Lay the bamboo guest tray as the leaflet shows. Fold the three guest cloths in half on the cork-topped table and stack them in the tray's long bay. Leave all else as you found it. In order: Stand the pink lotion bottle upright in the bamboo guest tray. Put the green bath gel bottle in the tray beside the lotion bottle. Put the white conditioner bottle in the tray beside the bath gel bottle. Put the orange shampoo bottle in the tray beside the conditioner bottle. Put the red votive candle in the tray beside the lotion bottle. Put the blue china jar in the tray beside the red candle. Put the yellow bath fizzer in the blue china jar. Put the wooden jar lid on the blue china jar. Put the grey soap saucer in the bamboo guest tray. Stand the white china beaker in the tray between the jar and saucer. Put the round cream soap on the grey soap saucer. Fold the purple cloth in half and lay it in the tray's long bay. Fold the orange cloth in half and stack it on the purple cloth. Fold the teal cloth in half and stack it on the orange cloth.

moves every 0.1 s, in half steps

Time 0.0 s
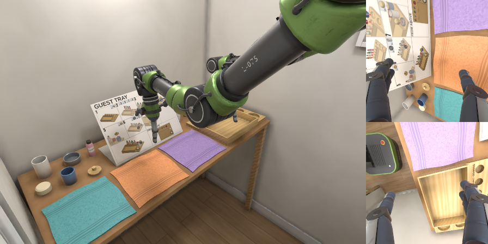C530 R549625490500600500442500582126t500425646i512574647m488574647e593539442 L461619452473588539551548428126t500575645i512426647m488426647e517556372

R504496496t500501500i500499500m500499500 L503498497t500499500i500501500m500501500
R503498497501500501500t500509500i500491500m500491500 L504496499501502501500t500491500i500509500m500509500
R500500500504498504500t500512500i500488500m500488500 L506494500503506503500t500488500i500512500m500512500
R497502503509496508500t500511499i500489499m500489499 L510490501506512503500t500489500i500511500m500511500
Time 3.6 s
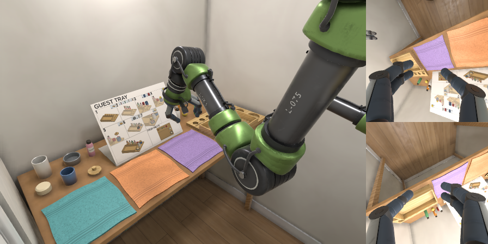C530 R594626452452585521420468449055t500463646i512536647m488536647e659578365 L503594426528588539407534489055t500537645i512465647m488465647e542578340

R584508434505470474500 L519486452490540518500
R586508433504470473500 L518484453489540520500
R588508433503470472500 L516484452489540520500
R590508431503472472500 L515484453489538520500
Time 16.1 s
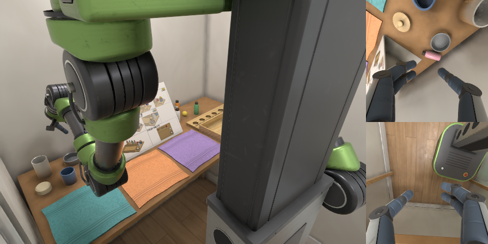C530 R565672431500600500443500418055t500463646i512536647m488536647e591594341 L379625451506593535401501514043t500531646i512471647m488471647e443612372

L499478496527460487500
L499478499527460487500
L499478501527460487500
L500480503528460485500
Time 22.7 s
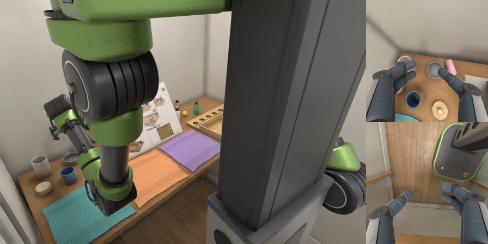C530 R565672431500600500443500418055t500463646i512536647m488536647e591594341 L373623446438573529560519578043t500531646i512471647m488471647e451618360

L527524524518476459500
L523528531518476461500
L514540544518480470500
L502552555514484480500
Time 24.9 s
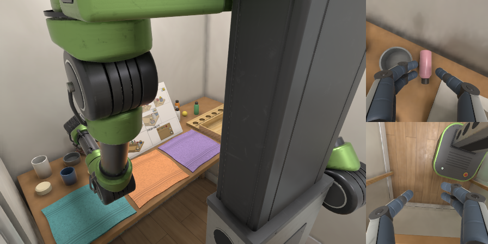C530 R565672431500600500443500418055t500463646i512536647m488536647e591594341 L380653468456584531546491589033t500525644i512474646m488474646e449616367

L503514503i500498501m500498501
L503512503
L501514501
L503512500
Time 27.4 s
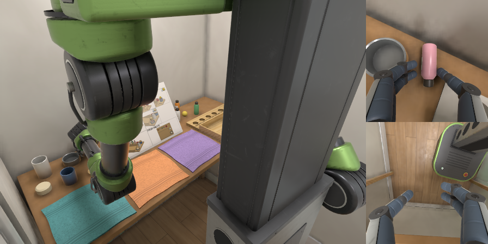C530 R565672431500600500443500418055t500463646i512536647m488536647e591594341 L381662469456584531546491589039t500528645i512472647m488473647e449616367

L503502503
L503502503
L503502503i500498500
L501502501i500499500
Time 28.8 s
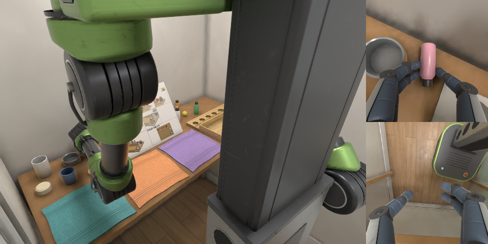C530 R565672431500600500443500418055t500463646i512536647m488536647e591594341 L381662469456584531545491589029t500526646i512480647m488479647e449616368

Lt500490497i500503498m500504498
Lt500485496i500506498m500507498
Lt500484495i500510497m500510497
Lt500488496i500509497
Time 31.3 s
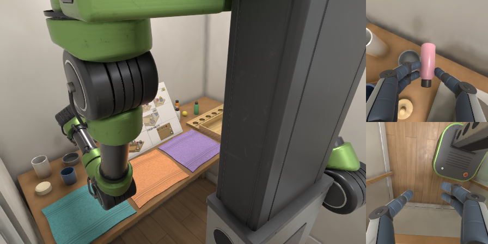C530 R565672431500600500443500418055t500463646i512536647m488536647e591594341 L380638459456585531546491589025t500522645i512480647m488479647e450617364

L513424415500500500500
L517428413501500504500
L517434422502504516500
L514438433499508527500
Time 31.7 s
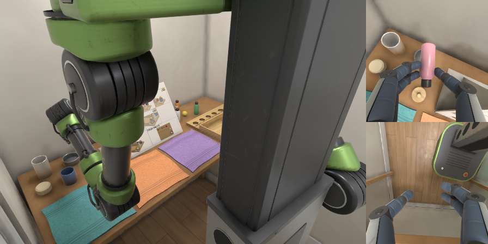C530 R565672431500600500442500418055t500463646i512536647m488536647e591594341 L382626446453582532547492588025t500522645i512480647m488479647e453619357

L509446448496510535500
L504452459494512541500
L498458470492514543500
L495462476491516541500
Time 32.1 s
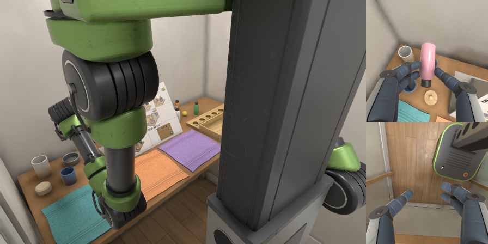C530 R565672431500600500443500418055t500463646i512536647m488536647e591594341 L382618439438571534553507584025t500522645i512480647m488479647e458621352

L495464479489516543500
L497466480488516541500
L497464483488516541500t500492497i500508497m500508497
L500466486487516540500
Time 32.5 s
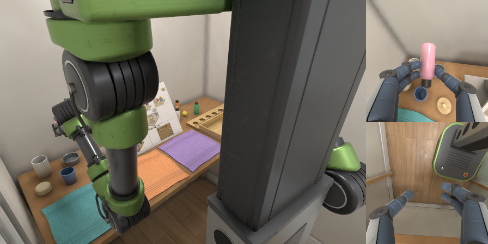C530 R565672431500600500443500418055t500463646i512536647m488536647e591594341 L381612436426557536557525578025t500522645i512481647m488480646e461622349

L501466487487516540500m500508498
L503466489487516540500i500507498m500507498
L504466490484516540500
L508466491484516540500
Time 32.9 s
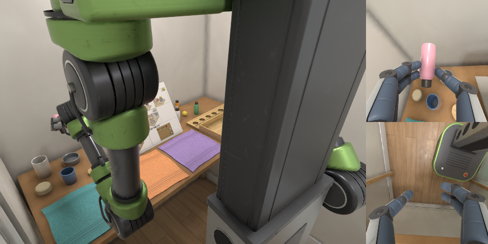C530 R565672431500600500443500418055t500463646i512536647m488536647e591594341 L381607435418543539556544570025t500523645i512481646m488480646e464622347

L510466493482516539500
L511470494482516539500
L513470496481518537500
L515470495481518537500
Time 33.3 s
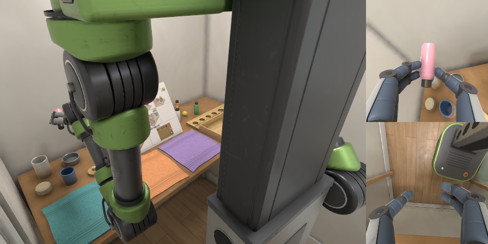C530 R565672431500600500443500418055t500463646i512536647m488536647e591594341 L383601434415529543551562559025t500523645i512481646m488480646e466623345

L517470497481518537500
L520472497481518537500
L521474498479518536500
L524476498478518534500
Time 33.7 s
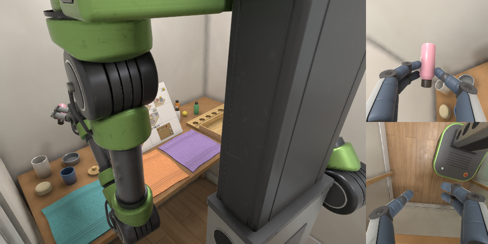C530 R565672431500600500443500418055t500463646i512536647m488536647e591594341 L386596434415516550542578546025t500523645i512481646m488480646e469623342

L528480499478518534500
L530482501478518534500
L533482501477518533500
L535486501477518533500
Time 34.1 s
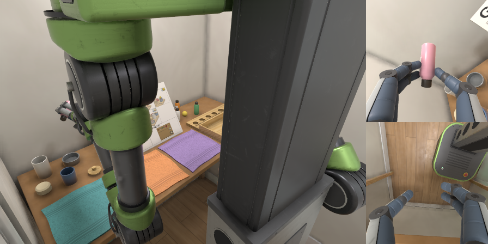C530 R565672431500600500443500418055t500463646i512536647m488536647e591594341 L391593434418507557530590531025t500523645i512481646m488480646e471623339

L540490502475518532500
L543492505475520532500
L544496506474520530500
L545500508474520530500
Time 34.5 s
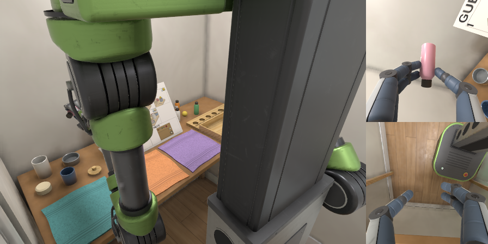C530 R565672431500600500443500418055t500463646i512536647m488536647e591594341 L398592435424502565516598515025t500523645i512481646m488480646e473623335

L547504509474522530500
L550508509472522529500
L551510510472522529500
L554512510472522529500
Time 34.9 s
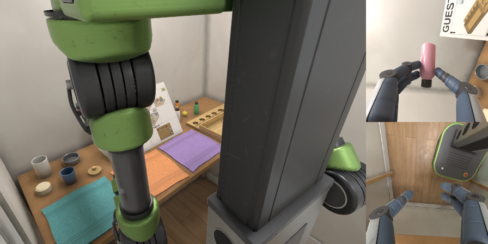C530 R565672431500600500443500418055t500463646i512536647m488536647e591594341 L406594437432501574500600499025t500523645i512481646m488480646e475622332

L554514510472522529500
L555516512472524526500
L557518513472524526500
L557522513472524526500
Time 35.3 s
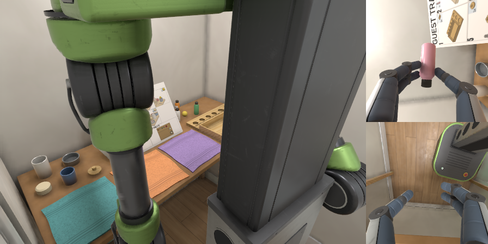C530 R565672431500600500443500418055t500463646i512536647m488536647e591594341 L415596439442504582483597484025t500523645i512481646m488480646e475622328

L557524513472524526500
L557526513472524526500
L557526513472524526500
L557528513474524527500
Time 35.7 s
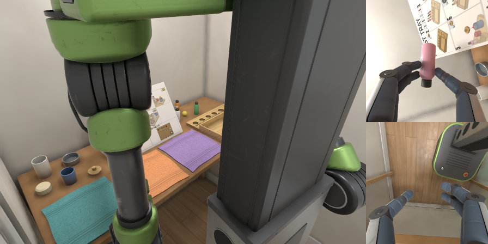C530 R565672431500600500443500418055t500463646i512536647m488536647e591594341 L425601441453509588466590472025t500523645i512481646m488480646e475622325

L557528513474524527500
L557530513474526527500
L557530513474526527500
L558532512474524527500
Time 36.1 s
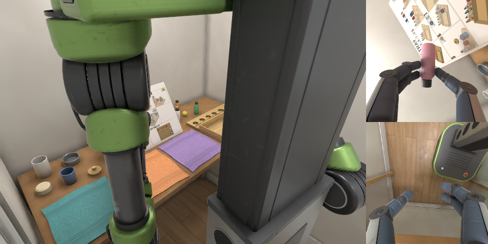C530 R565672431500600500443500418055t500463646i512536647m488536647e591594341 L434606444464516592448579466025t500523645i512481646m488480646e473621322

L558532512474524527500
L555534512474524527500
L555534512472524529500
L553534512474524530500
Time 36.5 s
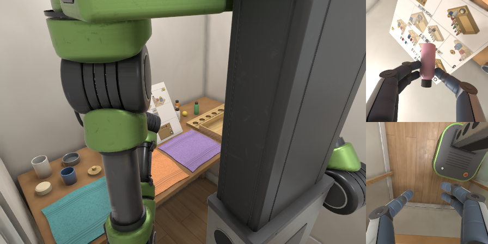C530 R565672431500600500443500418055t500463646i512536647m488536647e591594341 L444612446473525593432563463025t500523645i512481646m488480646e471621322

L553534512474524530500
L553534512475522529500
L550534512476522530500
L550534512475522532500
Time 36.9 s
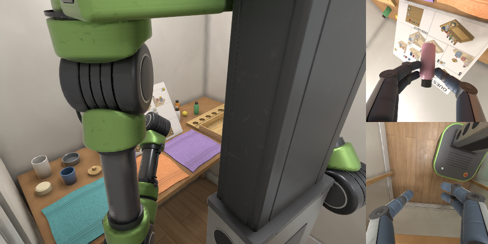C530 R565672431500600500443500418055t500463646i512536647m488536647e591594341 L452618448479534592418545465025t500523645i512481646m488480646e470621323

L547534512475522532500
L547534512475520532500
L541532512478518532500t500491498i500508497
L538530512479516530500
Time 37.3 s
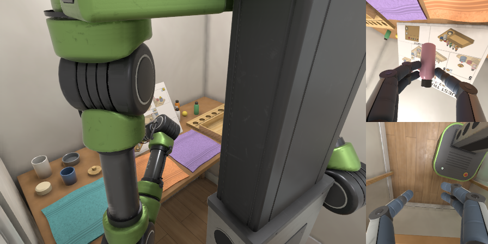C530 R565672431500600500443500418055t500463646i512536647m488536647e591594341 L460623450482543588408525470025t500523645i512481646m488480646e468622326

L534528511481514529500
L531524511483514526500
L527522509485512524500
L523520508485510521500
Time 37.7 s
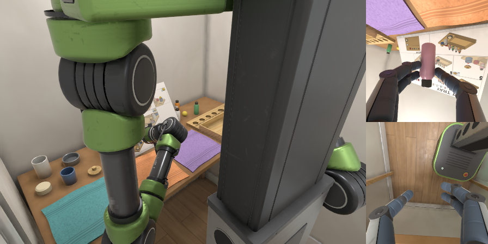C530 R565672431500600500443500418055t500463646i512536647m488536647e591594341 L465628451482549585403508475025t500523645i512481646m488480646e468622329

L519516507488508519500
L517514505490506516500
L513510504493506513500
L510508504493504510500
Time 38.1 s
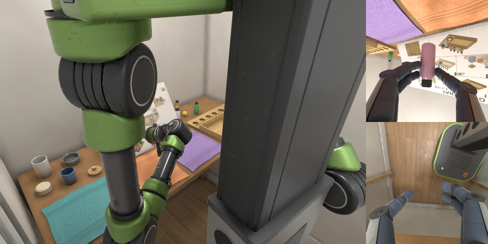C530 R565672431500600500443500418055t500463646i512536647m488536647e591594341 L467630452480552583402498478025t500523645i512481646m488480646e468622331

L506504503496504507500
hold
hold
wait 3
L499502499
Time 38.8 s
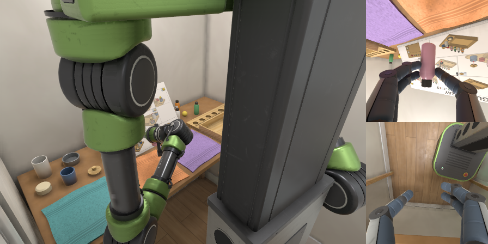C530 R565672431500600500443500418055t500463646i512536647m488536647e591594341 L468631453480553582402495480025t500523645i512481646m488480646e469623331

hold
hold
hold
hold
B502495498
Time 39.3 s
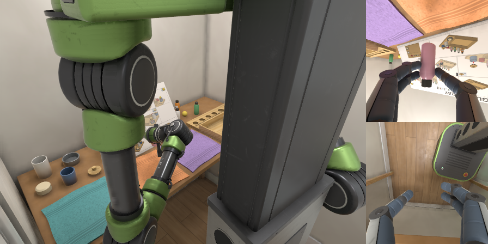C530 R565672431500600500443500418055t500463646i512536647m488536647e591594341 L468631453480553582402495480025t500523645i512481646m488480646e468623331

B506486495
B510476491
B514467488
B517458485
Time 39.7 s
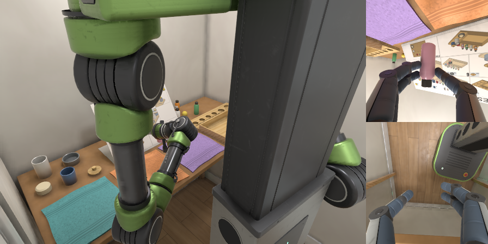C530 R572672437500600500441500420055t500463646i512536647m488536647e596594348 L475631462482553583402495482025t500523645i512481646m488480646e473623341

B520451482
B521445480
B523441479
B524439478
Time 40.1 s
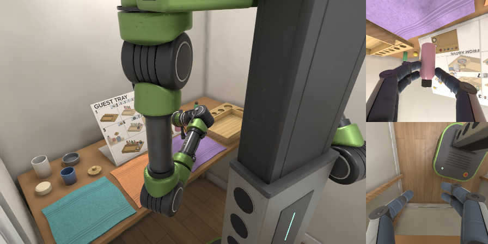C530 R591672456500600500436500423055t500463646i512536647m488536647e610594365 L496631486487553584401495488025t500523645i512481646m488480646e487623365

B525438477
B525438477
B524439478
B522443479
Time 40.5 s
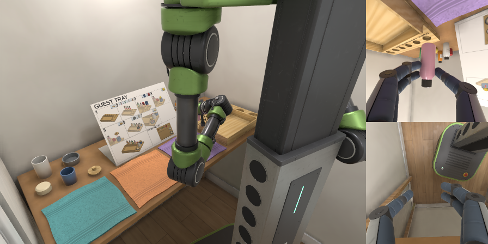C530 R612672473500600500431500427055t500463646i512536647m488536647e627594383 L519631509492553584400495494025t500523645i512481646m488480646e504623392

B520449481
B518455483
L496498495 B515463486
B512472490
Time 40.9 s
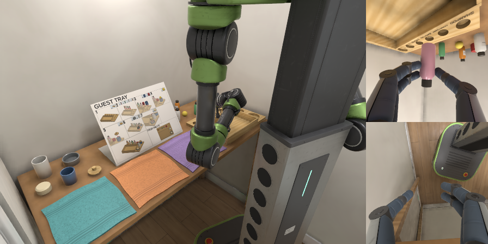C530 R631672488500600500427500431055t500463646i512536647m488536647e641594396 L541631529497553585400495499025t500523645i512481646m488480646e518622411

B508481493
B504491496
hold
hold
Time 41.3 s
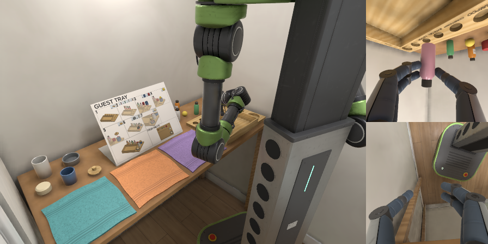C530 R638672492500600500426500432055t500463646i512536647m488536647e644594399 L548631535498553585400495501025t500523645i512481646m488480646e522622416

hold
hold
hold
hold
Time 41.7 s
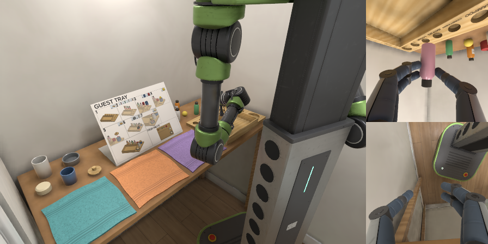C530 R637672492500600500426500433055t500463646i512536647m488536647e644594399 L547631534498553585400495501025t500523645i512481646m488480646e522623416

hold
hold
L499500509
L500502519500498500500
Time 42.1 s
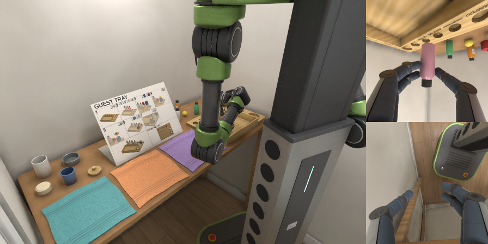C530 R637672492500600500426500433055t500463646i512536647m488536647e644594399 L547631535498553585400495501025t500523645i512481646m488480646e522623416

L502504532
L504506540498496499500
L503508549499494497500
L503510553499494497500
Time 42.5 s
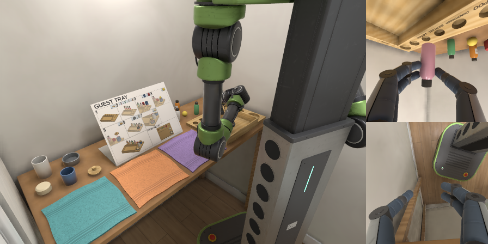C530 R637672492500600500426500432055t500463646i512536647m488536647e644594399 L548632541497553585400496499025t500523645i512481646m488480646e525623421

L503510560499494497500
L502510565498494499500
L503510568498494499500
L503514568498494499500
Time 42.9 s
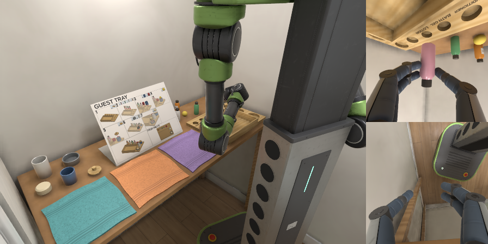C530 R637672492500600500426500432055t500463646i512536647m488536647e644594399 L548634551494554584400496496025t500523645i512481646m488480646e530622430

L505522561499494497500m500508497
L504530551501494498500m500507498
L501538536
L500542523500498500500
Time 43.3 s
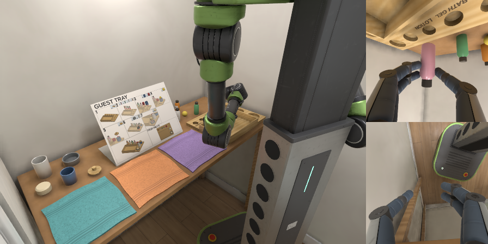C530 R637672492500600500426500432055t500463646i512536647m488536647e644594399 L549638560492554584400497493025t500523645i512481646m488480646e533621438

L500542512
L500538504
L500532500
L499524497
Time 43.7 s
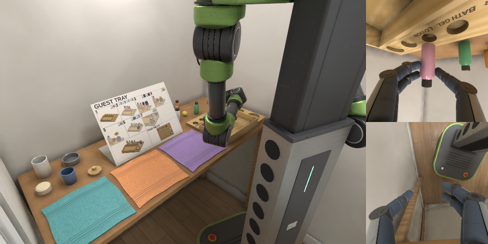C530 R637672492500600500426500432055t500463646i512536647m488536647e644594399 L549645562492554584400497492025t500523645i512481646m488480646e534621439

hold
L499506497
hold
hold
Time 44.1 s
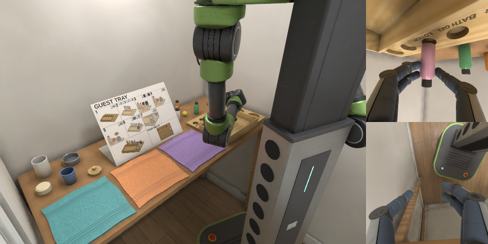C530 R637672492500600500426500432055t500463646i512536647m488536647e644594399 L549647562492554584400497492025t500523645i512481646m488480646e534621439

hold
L500502500
L500504500
L500508500
L498510499
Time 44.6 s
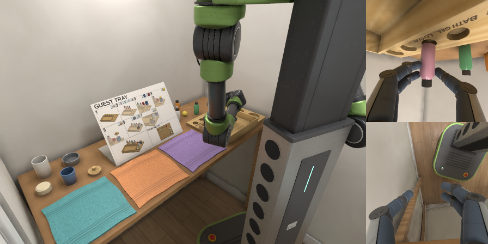C530 R637672492500600500426500433055t500463646i512536647m488536647e644594399 L549648562492554584400497492025t500523645i512481646m488480646e534621439

L498510499
L498510499
L499510497
L501510498
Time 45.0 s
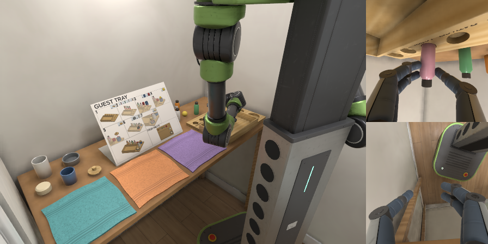C530 R637672492500600500426500432055t500463646i512536647m488536647e644594399 L549649562492554584400497492025t500523645i512481646m488480646e534621439

L501512498
L500512500
L498512499
L498510499
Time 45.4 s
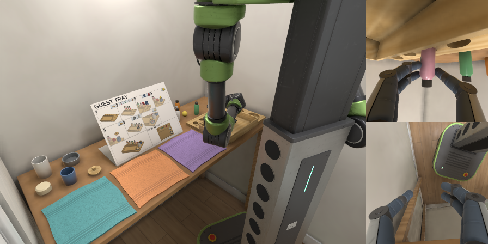C530 R637672492500600500426500432055t500463646i512536647m488536647e644594399 L549652562492554584400497492025t500523645i512481646m488480646e534621439

L499510497
L499510497
L501508498
L498498499m500508498
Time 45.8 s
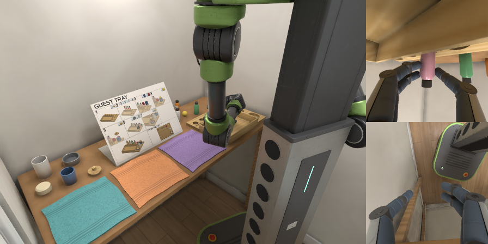C530 R637672492500600500426500432055t500463646i512536647m488536647e644594399 L549653562492554584400497492025t500523645i512481646m488480646e534621439

L498498499t500489497
hold
Li500509497
Lm500509497
hold
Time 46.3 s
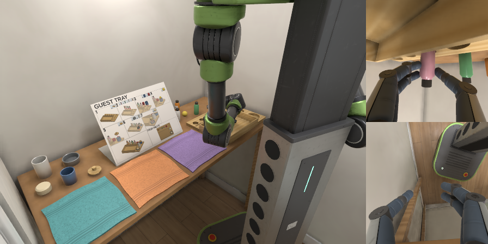C530 R637672492500600500426500432055t500463646i512536647m488536647e644594399 L549652562492554584400497492025t500523645i512481646m488480646e534621439

Li500508497
Lt500495499i500504499m500504499
Lt500501500i500499500m500499500
Lt500502500i500498500m500498500
Lt500503500i500497500m500497500
Lt500503500i500496500m500496500
Lt500508500i500491500m500492500
